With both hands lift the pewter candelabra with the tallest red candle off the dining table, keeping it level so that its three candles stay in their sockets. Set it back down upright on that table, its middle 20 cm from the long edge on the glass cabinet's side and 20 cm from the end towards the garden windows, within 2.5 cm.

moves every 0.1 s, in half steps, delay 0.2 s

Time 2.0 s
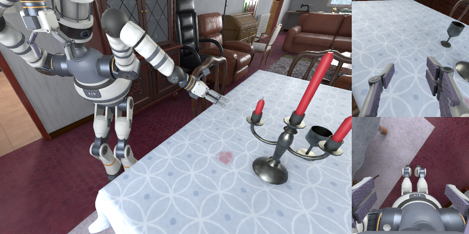C536 R391548405500600500401500510120e332519422 L551595412588548500508485402060e450520409

L556540404494572475500e605572487
L544532409492570476500e587590477
L533526421493566478500e566596473
L523520431495560477500e553598476
L513514445496552479500e552580496
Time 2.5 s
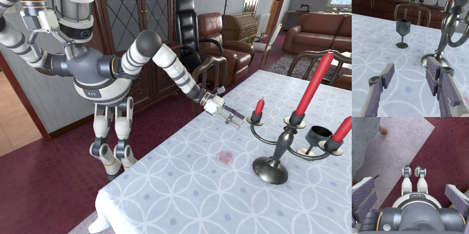C536 R391548405500600500401500510120e332519422 L567605388579529447448488416060e477535406

L509510457496544482500
L505506466498534485500
L503504475499526487500
L501504483499520491500
L500502493500510496500
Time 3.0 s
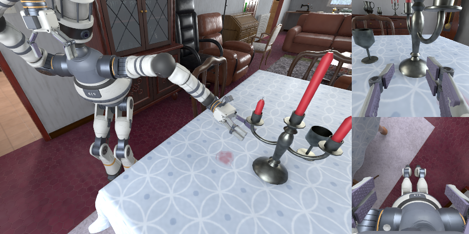C536 R391548405500600500401500510120e332519422 L570608375556516419418498443060e489554405

hold
hold
L509502485500502500500
L520506471500504500500
L527508460500506500500
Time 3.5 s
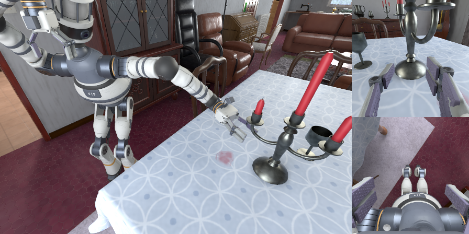C536 R391548405500600500401500510120e333519422 L570609373551514415414500449060e492557406

L530510450500508500500
L534510446500508500500
L536510444500508500500
L533510447500506500500
L530510446500504500500
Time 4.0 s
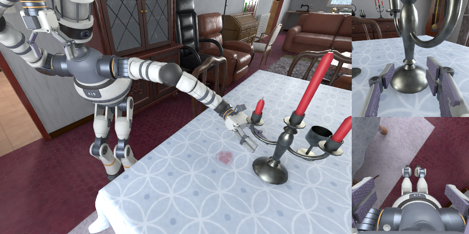C536 R391548405500600500401500510120e332519422 L578611361544514411411500455060e496564409

L528508447
L524504452
L519496462
L512490474
L509492488
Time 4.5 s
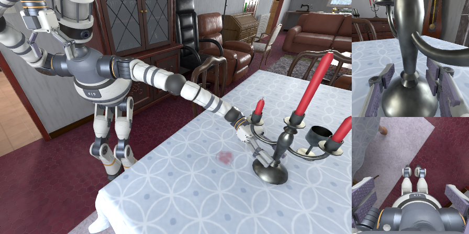C536 R391548405500600500401500510120e332519422 L585613347542514410409500458060e501577414

L504496495500500500500
hold
hold
L500500500500500500460
L500500500500500500460
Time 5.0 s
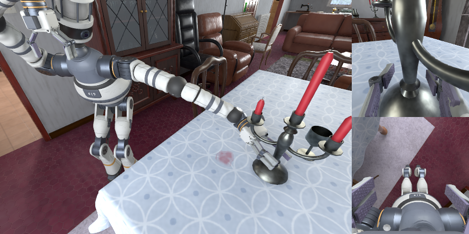C536 R391548405500600500401500510120e333519422 L587611344542514410409500458060e502581416

L500500500500500500460
hold
L500500500500500500460
L500500500500500500490
L500500500500500500490
